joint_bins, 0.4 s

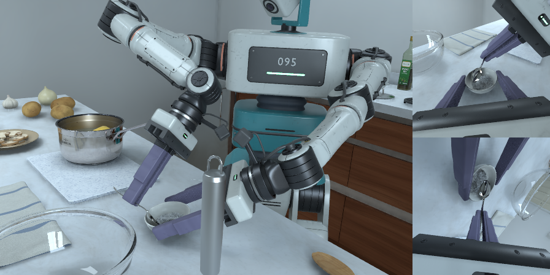R joints 116 35 -125 104 -112 80 1, 573 -286 949, 47 -43 -77, 78 -20 59, 7. L joints 82 -16 -114 13 -7 62 -81, 594 -213 929, -5 -87 -48, -99 -1 12, 83. Torso joints 332. Camera 1238 -60 1294, -94 -13 -30, -15 99 4

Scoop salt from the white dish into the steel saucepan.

133 142 128 147 120 118 121 0 128 128 128 127 128 129 128 151 128
